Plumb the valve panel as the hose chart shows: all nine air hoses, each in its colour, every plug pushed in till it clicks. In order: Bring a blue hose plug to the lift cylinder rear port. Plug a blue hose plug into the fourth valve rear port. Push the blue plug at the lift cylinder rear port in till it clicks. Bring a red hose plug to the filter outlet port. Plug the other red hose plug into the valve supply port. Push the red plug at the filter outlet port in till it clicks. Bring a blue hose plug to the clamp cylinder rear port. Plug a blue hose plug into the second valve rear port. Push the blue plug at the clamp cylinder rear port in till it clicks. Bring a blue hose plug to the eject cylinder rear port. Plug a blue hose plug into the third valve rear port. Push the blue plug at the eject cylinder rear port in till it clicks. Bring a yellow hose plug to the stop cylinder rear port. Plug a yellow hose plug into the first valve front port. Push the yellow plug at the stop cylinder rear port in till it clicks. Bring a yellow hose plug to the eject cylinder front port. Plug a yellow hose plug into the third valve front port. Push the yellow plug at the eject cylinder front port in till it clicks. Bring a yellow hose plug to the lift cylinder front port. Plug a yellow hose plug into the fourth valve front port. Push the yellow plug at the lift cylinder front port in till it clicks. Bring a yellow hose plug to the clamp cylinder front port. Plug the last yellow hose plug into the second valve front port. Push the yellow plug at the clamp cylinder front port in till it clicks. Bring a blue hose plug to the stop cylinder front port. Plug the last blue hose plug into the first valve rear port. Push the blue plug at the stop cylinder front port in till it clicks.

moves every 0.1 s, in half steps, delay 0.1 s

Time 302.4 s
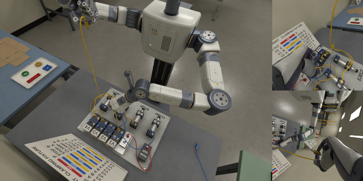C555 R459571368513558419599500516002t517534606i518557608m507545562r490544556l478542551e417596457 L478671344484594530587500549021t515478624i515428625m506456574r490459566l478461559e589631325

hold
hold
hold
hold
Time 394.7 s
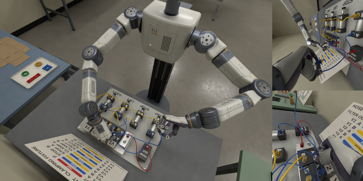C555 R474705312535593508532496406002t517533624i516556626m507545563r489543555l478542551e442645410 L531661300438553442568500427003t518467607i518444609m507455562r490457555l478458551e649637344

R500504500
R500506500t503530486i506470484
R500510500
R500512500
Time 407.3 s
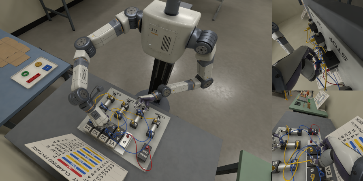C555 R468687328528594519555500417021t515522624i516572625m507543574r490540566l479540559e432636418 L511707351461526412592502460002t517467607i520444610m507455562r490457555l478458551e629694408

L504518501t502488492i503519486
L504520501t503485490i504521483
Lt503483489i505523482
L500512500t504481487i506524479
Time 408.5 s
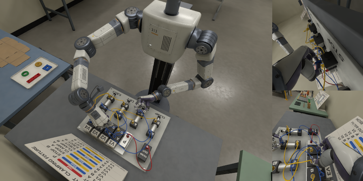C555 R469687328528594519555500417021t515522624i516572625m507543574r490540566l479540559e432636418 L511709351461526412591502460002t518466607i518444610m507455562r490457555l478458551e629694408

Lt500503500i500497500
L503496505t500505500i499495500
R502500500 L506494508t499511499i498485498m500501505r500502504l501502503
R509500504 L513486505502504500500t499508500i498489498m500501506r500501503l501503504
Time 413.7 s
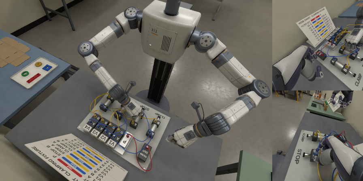C555 R512707352526594522566500425005t515533625i515563625m507543574r490540566l479540559e433646422 L551676304481594529585500553017t517475606i517431608m507456574r490460566l478461559e650640346

Rt500499500i500495500
Rt500499500i500497500
R500506500t501513496i502489496m500500499r500500499l500500499
R498512501t503526491i504479491m500500497r500500497l500500497
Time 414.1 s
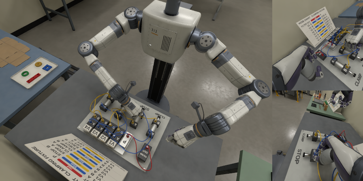C555 R512706352526594522566500425004t515533625i516559626m507543574r490540566l479540559e433646422 L551676304481594529585500553017t517475606i517431608m507456574r490460566l478461559e650640346

R497516503t504533485i506472485
R497520503i505472486m500500497r500500497l501500498 L500500500
R497526503m500500497r500500497l501501498
R497528503m500500497r500500497l501501498
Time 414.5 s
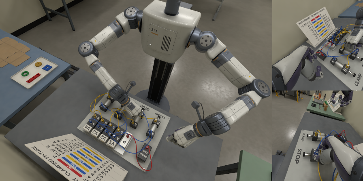C555 R512708352527594522566499425000t516536624i516558625m507543571r490540563l479540556e433647422 L551675305481594529585500553017t517475606i517431608m507456574r490460566l478461559e650640346

R497526505m500500497r500500497l500500498
Rm500500497r500500497l500500498
R500514502
R500508502t503530486m500500497r500501497l500501498
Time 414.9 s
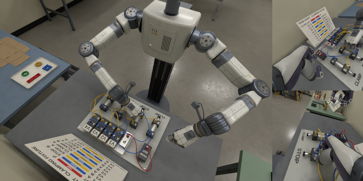C555 R511709352527594522566499425000t516537624i516559625m507543567r490540559l479540553e433648423 L551676304481594529585500553017t517475606i517431608m507456574r490460566l478461559e650640346

R502508500
hold
R500508502m500501498r500501499l500501499
hold
hold
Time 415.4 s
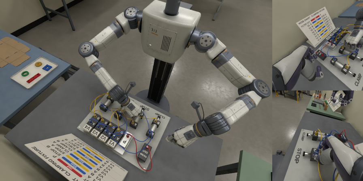C555 R511709352526594522566499425000t516536624i516559625m507544564r490541557l478542551e433648423 L551676304481594529585500553017t517475606i517431608m507456574r490460566l478461559e650640346

R500506502t503527488i505475488
R500504502t501511495i502489495m500500502r500500503l500499501
R500502502t500493500i500506500m500499507r499501506l501499504
R500502500t499486501i499512501r500499507l501498505
R499500498t500485501i499513501l500499504
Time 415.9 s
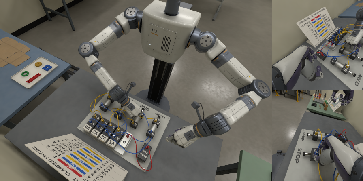C555 R511709352526594522566500425004t515533624i516562625m507544568r490542561l479541554e433648423 L551676304481594529585500553017t517475606i517431608m507456574r490460566l478461559e650640346

R495494495t500490500m499500502r500500502
R490486491t500497500i500502500m499500502r500500502l500500502
R485478488m500500502
R483464485t500501500m500500502l500500502
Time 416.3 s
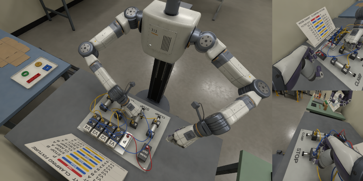C555 R510707351526594522566500425022t515521624i515572626m506543571r490541565l478540557e433647422 L551676304481594529585500553017t517475606i517431608m507456574r490460566l478461559e650640346

R481450485m500500502e491470496
R480434491m500500502e486460498
R478424498r500500501l501499501
R476418506
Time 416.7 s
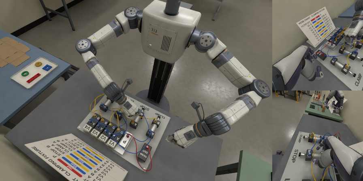C555 R507698349526594522566500425021t515522624i515572626m506543573r490541565l478540559e431641422 L551675304481594529585500553017t517475606i517431608m507456574r490460566l478461559e650639346

R470416511
R469424515
R471436517
R478454513
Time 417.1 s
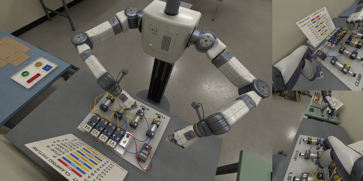C555 R500680351526594522566500425021t515522624i515572626m506543574r490541566l479539560e427634426 L551676304481594529585500553017t517475606i517431608m507456574r490460566l478461559e650639346

R485470509e492480508
R493486504 L500500500
hold
hold
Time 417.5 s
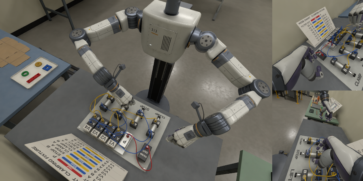C555 R497674353526594522566500425021t515522624i515572626m506543574r490541566l479539560e424630429 L551676304481594529585500553017t517475606i517431608m507456574r490460566l478461559e650639346

hold
hold
hold
hold
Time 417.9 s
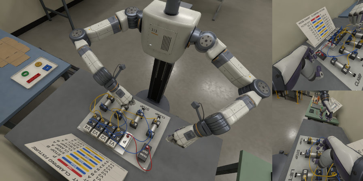C555 R498674353526594522566500425021t515522624i515572626m506543574r490541566l479539560e424630429 L551675304481594529585500553017t517475606i517431608m507456574r490460566l478461559e650639346

hold
hold
hold
hold
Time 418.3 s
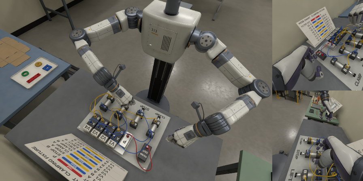C555 R498674353526594522566500425021t515522624i515572626m506543574r490541566l479539560e424630429 L551675304481594529585500553017t517475606i517431608m507456574r490460566l478461559e650639346

done
